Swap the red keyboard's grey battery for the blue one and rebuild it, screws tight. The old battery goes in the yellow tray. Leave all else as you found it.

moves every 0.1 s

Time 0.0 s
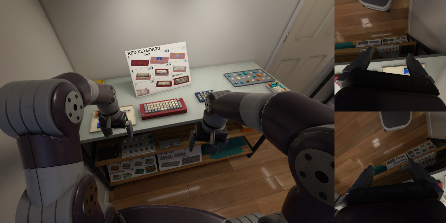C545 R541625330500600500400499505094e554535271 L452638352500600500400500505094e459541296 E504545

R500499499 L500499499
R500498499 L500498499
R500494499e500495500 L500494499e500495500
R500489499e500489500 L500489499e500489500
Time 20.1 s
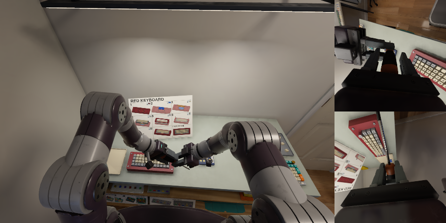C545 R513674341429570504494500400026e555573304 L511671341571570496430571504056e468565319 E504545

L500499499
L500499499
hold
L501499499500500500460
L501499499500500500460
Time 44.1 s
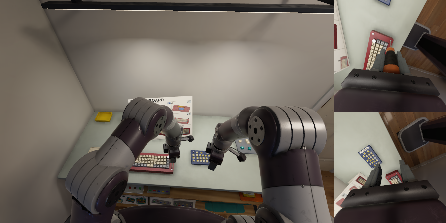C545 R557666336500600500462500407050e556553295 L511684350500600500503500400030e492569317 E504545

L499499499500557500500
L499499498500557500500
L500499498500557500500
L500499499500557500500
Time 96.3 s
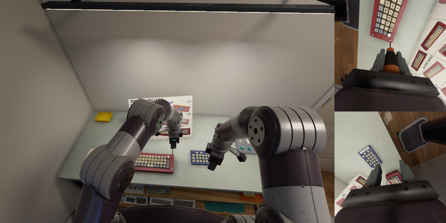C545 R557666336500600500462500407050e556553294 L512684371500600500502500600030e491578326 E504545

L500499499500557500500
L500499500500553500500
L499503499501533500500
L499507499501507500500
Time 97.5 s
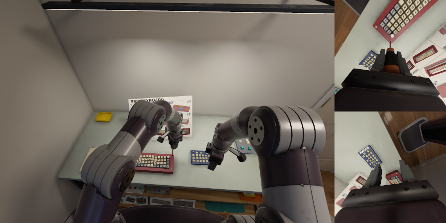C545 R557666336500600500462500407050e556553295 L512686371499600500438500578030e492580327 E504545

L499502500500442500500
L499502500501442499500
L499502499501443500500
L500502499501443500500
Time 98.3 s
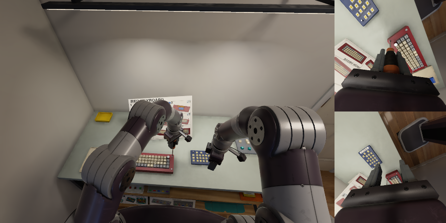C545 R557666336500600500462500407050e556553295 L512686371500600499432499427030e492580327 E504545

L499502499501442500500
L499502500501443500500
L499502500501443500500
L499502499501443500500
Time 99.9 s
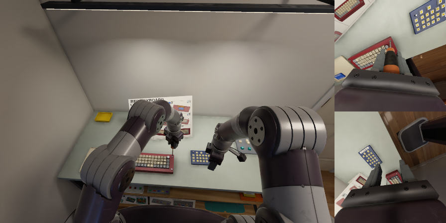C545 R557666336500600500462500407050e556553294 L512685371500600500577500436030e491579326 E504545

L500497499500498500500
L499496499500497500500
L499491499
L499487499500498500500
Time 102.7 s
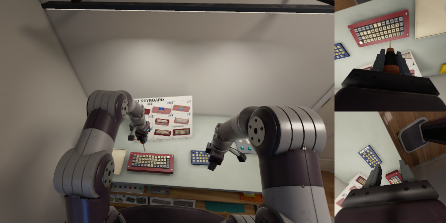C545 R557666336500600500462500407050e557553294 L468679374500600500415500553030e467570327 E504545

L474500501500553500500
L474500501500552500500
L474500501500552501500
L475500501500552501500
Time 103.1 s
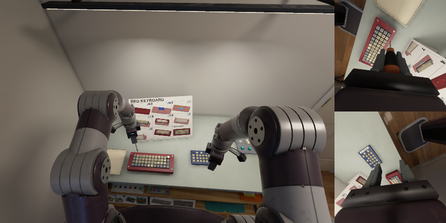C545 R557666336500600500462500407050e557553294 L457679374500600500479500598030e460571327 E504545

L477500501501547500500
L480499501501540500500
L485499500500531501500
L490499500500523501500
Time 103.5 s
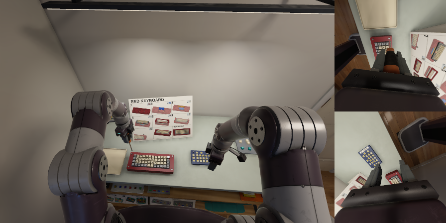C545 R557666336500600500462500407050e557553294 L449679375500600500533500594030e455571328 E504545

L494499499500513500500
L498499499500505500500
L500499499500502500500
L500499499
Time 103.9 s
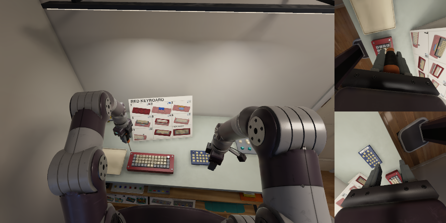C545 R557666336500600500462500407050e557553294 L447680375500600500542500591030e454572328 E504545

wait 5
L501499499
hold
hold
hold
L501504497
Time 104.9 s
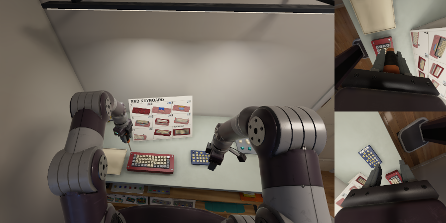C545 R557666336500600500462500407050e557553294 L448680375500600500542500591030e454572328 E504545

L501509495
L501512496
L500511498
L500510499501499500500
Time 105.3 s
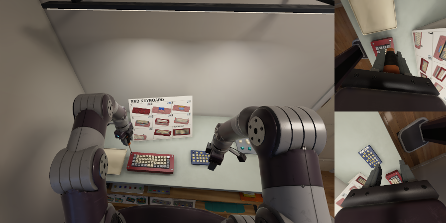C545 R557666336500600500462500407050e557553294 L448685374500600500541500591030e454575329 E504545

L500508498501496500500
L500503498500477500500
L501502499500456500500
L501501499500446500500
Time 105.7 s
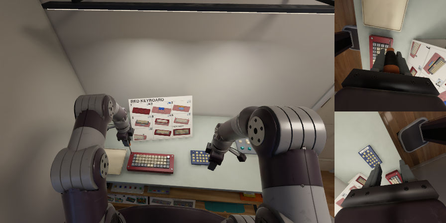C545 R557666336500600500462500407050e557553295 L448687374499600500497500600030e454576330 E504545

L501501499501445500500
L500501499501445499500
L500501499501445499500
L501501500500444499500
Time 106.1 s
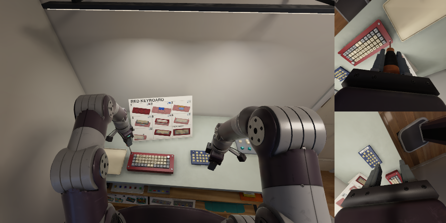C545 R557666336500600500462500407050e557553295 L448687374499600500424500565030e454576330 E504545

L501501500500444499500
L501501499501445500500
L501501499501445500500
L500501500501445499500
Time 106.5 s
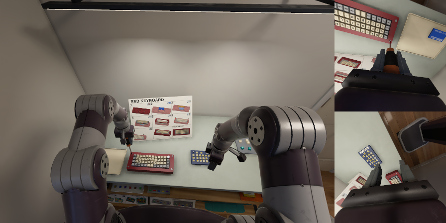C545 R557666336500600500462500407050e557553295 L448687374499600499401499486030e454576330 E504545

L500501500501445499500
L500501500501444499500
L501501500501444500500
L501501500501445500500
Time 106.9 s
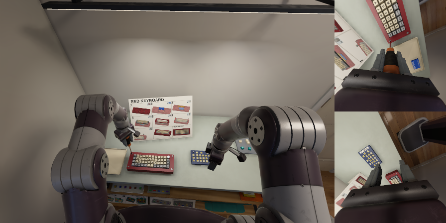C545 R557666336500600500462500407050e557553295 L448687374499600499445499417030e454576331 E504545

L500501499501445500500
L500501499501445499500
L500501500501445500500
L500501500501444500500
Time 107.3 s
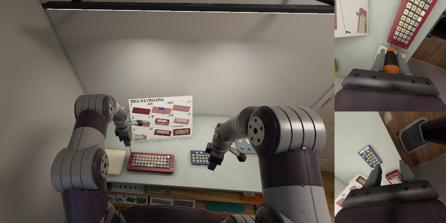C545 R557666336500600500462500407050e557553295 L448686374499600499525499403030e454576330 E504545

L500501499501444500500
L500501499501445500500
L500501499501445500500
L500501499501445500500
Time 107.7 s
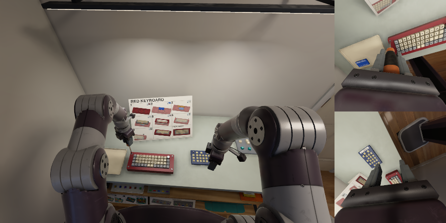C545 R557666336500600500462500407050e557553295 L448686374500600500589500454030e454576330 E504545

L500501500500449500500
L500501500500468500500
L500501499501488500500
hold
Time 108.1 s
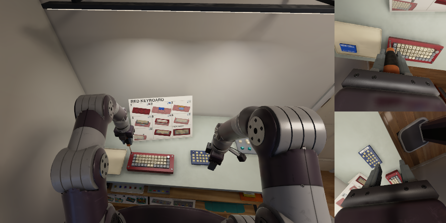C545 R557666336500600500462500407050e557553295 L448686374499600500600501492030e454576330 E504545

hold
L500497499
L500493499500505499500
L500493500500525500500
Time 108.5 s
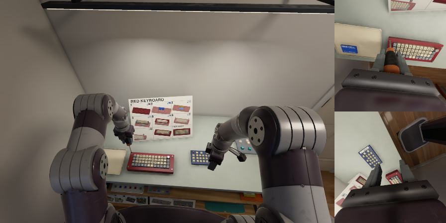C545 R557666336500600500462500407050e557553294 L448685374500600500599500484030e454575329 E504545

L501496499500545500500
L501498498500555500500
L500498498500557500500
L500499499500557500500
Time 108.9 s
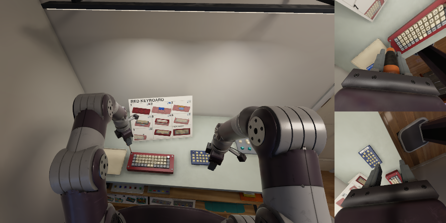C545 R557666336500600500462500407050e557553294 L448685374500600500555500416030e454574329 E504545

L500499499500557500500
L500499499500557500500
L500499498500557500500
L500499498500557500500
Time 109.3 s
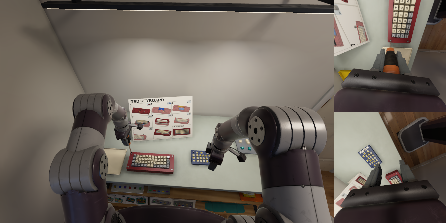C545 R557666336500600500462500407050e557553294 L448685374500600500471500404030e454574329 E504545

L500499499500557500500
L500499499500557500500
L500499499500556500500
L500499499500557500500
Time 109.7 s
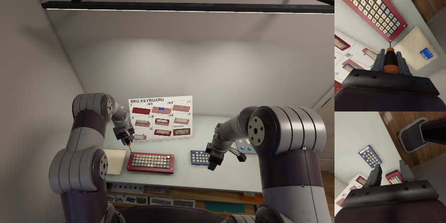C545 R557666336500600500462500407050e557553294 L448685374500600500408500460030e454574329 E504545

L500499499500557500500
L500499498500557500500
L500499498500557501500
L500499499500557501500
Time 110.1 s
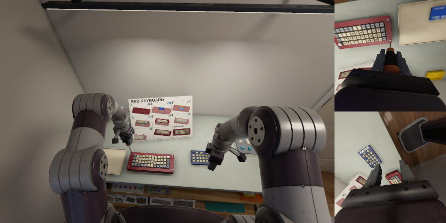C545 R557666336500600500462500407050e557553294 L448685374500600500411500545030e454574329 E504545

L501498499500557500500
L500498499500557500500
L500499499500557500500
L500499499500557500500
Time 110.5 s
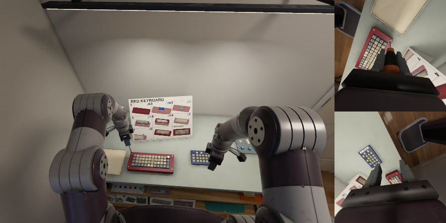C545 R557666336500600500462500407050e557553294 L448685374500600500477500597030e454574329 E504545

L500500499500553500500
L500503499500533500500
L500506499501507500500
L500505499501477500500
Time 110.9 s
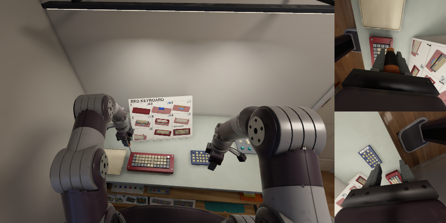C545 R557666336500600500462500407050e557553294 L448686374500600500510500600030e454576330 E504545

L501501499500454500500
L501501499500445500500
L501501499500443499500
L500501499500442499500
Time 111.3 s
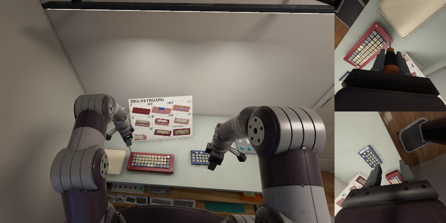C545 R557666336500600500462500407050e557553295 L448686374499600500434500575030e454576330 E504545

L500501499500442499500
L501501499501442500500
L501501499501442500500
L501501499501442499500
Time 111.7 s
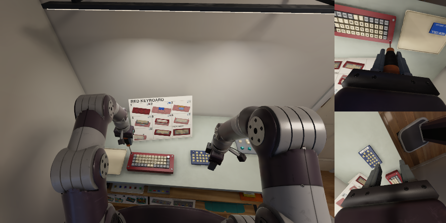C545 R557666336500600500462500407050e557553295 L448686374499600500400499497030e454576330 E504545

L500501499501442499500
L500501500501442499500
L500501500501442499500
L501501500501442500500
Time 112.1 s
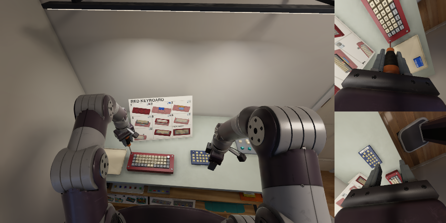C545 R557666336500600500462500407050e557553295 L448686374500600500438499421030e454576330 E504545

L501501500501442500500
L500501500501443500500
L500501500501443499500
L500501499501442499500
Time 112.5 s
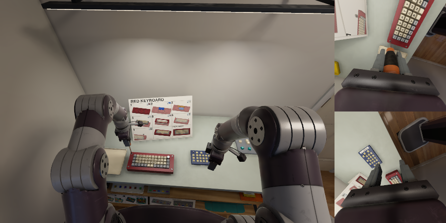C545 R557666336500600500462500407050e557553295 L448686374500600499520499402030e454576330 E504545

L500501499501442500500
L500501499501442500500
L500501500501442500500
L500501500500442500500
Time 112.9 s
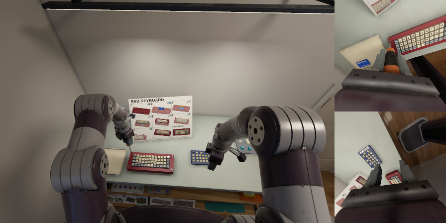C545 R557666336500600500462500407050e557553295 L448686374500600500588500452030e454576330 E504545

L500501500500446500500
L500501499501466500500
L500501499501488500500
hold
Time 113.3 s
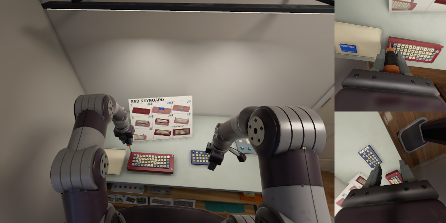C545 R557666336500600500462500407050e557553295 L448686374500600500600500491030e454576330 E504545

hold
L500497499
L500493499500503500500
L501493499500524500500
L501496498500546500500
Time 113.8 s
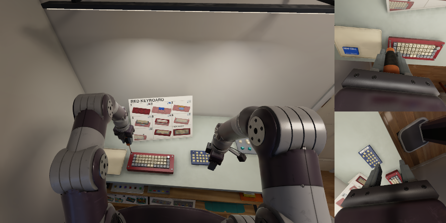C545 R557666336500600500462500407050e557553294 L448685374500600500597500476030e454574329 E504545

L500498498500555500500
L500499499500556500500
L500499499500557500500
L500499499500557500500
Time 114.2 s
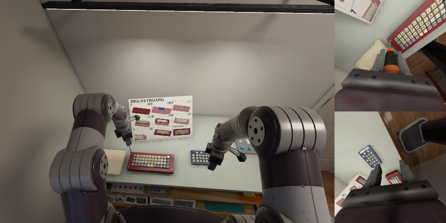C545 R557666336500600500462500407050e557553294 L448685374499600500545500411030e454574329 E504545

L500499499500557499500
L500499498500557499500
L500499498500557500500
L500499499500557500500
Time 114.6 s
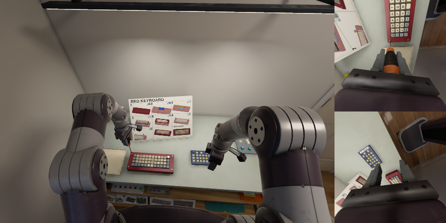C545 R557666336500600500462500407050e557553294 L448685374500600500461500408030e454574329 E504545

L501499499500557500500
L500499499500557500500
L500499499500557500500
L500499499500557500500
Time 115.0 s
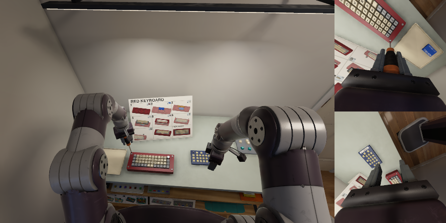C545 R557666336500600500462500407050e557553294 L448685374500600500404500471030e454574329 E504545

L500498499500557500500
L500498499500557500500
L500499499501557500500
L500499499501557500500
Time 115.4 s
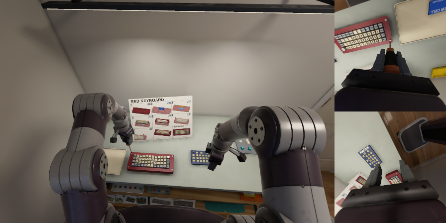C545 R557666336500600500462500407050e557553294 L448685374500600500416500555030e454574329 E504545

L500499499500557500500
L500499499500557500500
L500499499500557500500
L500499499501553500500
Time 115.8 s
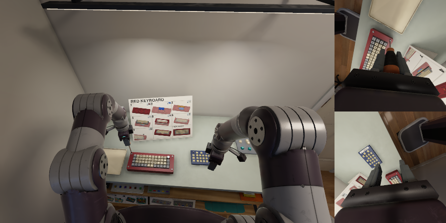C545 R557666336500600500462500407050e557553294 L448685374500600500488500599030e454574329 E504545

L501503499501532500500
L501507499500507501500
L500505499500478501500
L500501499501454500500
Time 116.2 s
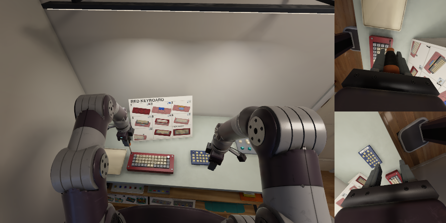C545 R557666336500600500462500407050e557553295 L448686374499600500502500600030e454576330 E504545

L500501499501444499500
L500501499500442499500
L500501499500442499500
L501501499500442500500
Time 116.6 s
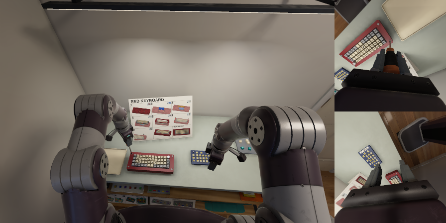C545 R557666336500600500462500407050e557553295 L448686374500600500426500567030e454576330 E504545

L501501499501442500500
L501501499501442499500
L500501499501442499500
L500501499501442499500
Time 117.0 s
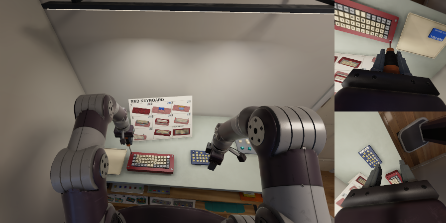C545 R557666336500600500462500407050e557553295 L448686374499600500401499486030e454576330 E504545

L500501499501442499500
L501501499501442500500
L501501500500442500500
L500501500501442499500
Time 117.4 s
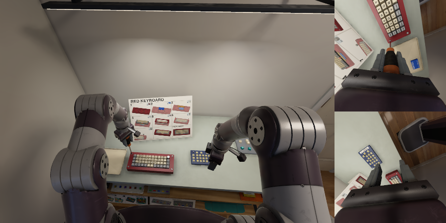C545 R557666336500600500462500407050e557553295 L448686374499600499447499415030e454576330 E504545

L500501499501442499500
L500501499501442500500
L500501499501442500500
L500501499501442500500
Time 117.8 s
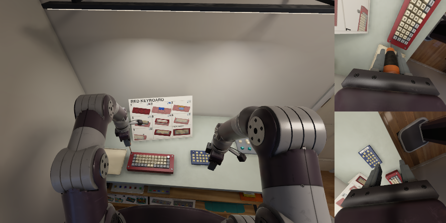C545 R557666336500600500462500407050e557553295 L448686374500600500530500405030e454576330 E504545

L500501500501442500500
L500501500500442500500
L500501499501442500500
L500501499501446500500
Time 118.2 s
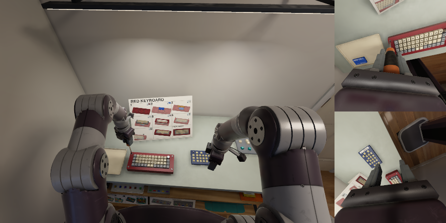C545 R557666336500600500462500407050e557553295 L448686374500600500593500462030e454576330 E504545

L500501499501466500500
L500501499500487500500
hold
hold
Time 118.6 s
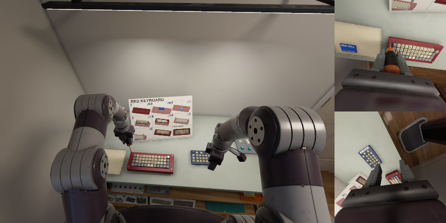C545 R557666336500600500462500407050e557553295 L448686374500600500600500491030e454576330 E504545

L500497499
L500493499501504500500
L500493499500524500500
L500496498500545500500
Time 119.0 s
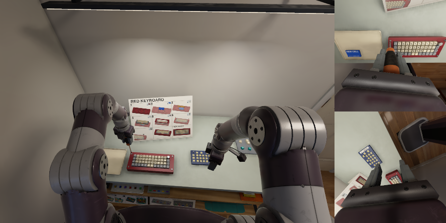C545 R557666336500600500462500407050e557553294 L448685374499600500594500466030e454574329 E504545

L500498498500555499500
L500499499500557500500
L501499499500557500500
L501499499500557500500
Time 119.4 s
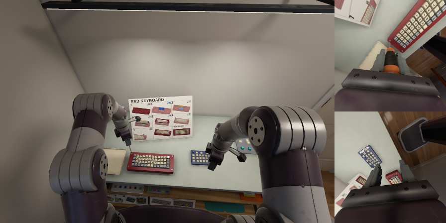C545 R557666336500600500462500407050e557553294 L448684374500600500535500406030e454574329 E504545

L500499499500557500500
L500499498500557500500
L500499498500557500500
L500499499500557500500
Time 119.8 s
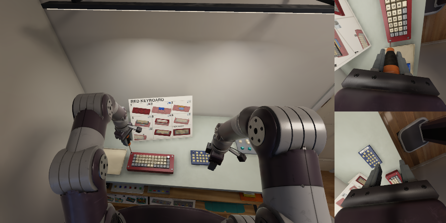C545 R557666336500600500462500407050e557553294 L448685374500600500451500413030e454574329 E504545

L500499499500556500500
L500499499500556500500
L500499499500557500500
L500498499500557500500
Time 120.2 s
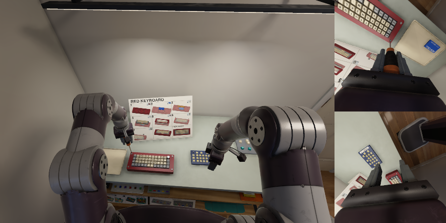C545 R557666336500600500462500407050e557553294 L448685374500600500402500481030e454574329 E504545

L500498499500557500500
L500499499500557500500
L500499499500557501500
L500499499500557501500
